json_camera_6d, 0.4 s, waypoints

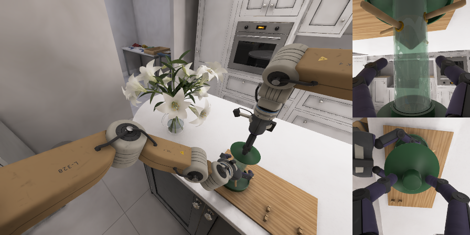R 270 108 494, 0 79 61, 63 -47 61, 46, tips 0 -31 146, 0 31 146. L 268 199 560, 68 11 73, -60 -48 63, 80, tips 0 49 146, 0 -48 147. Base. Camera 624, 0 -79 -61
{"right": {"position": [0.270, 0.108, 0.494], "rotation": [-0.773, -0.386, 0.503, 0.634, -0.471, 0.613], "gripper": 0.046, "thumb": [0.000, -0.031, 0.146], "index": [0.000, 0.031, 0.146]}, "left": {"position": [0.268, 0.199, 0.560], "rotation": [-0.418, 0.869, 0.264, -0.604, -0.483, 0.635], "gripper": 0.080, "thumb": [0.000, 0.049, 0.146], "index": [0.000, -0.048, 0.147]}, "base": [0.000, 0.000, 0.000]}

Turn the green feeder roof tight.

{"right": {"position": [0.270, 0.089, 0.479], "rotation": [-0.773, -0.387, 0.503, 0.634, -0.471, 0.613], "gripper": 0.046, "thumb": [0.000, -0.031, 0.146], "index": [0.000, 0.031, 0.146]}, "left": {"position": [0.251, 0.197, 0.542], "rotation": [-0.418, 0.869, 0.264, -0.603, -0.483, 0.634], "gripper": 0.080, "thumb": [0.000, 0.049, 0.146], "index": [0.000, -0.049, 0.146]}, "base": [0.000, 0.000, 0.000]}
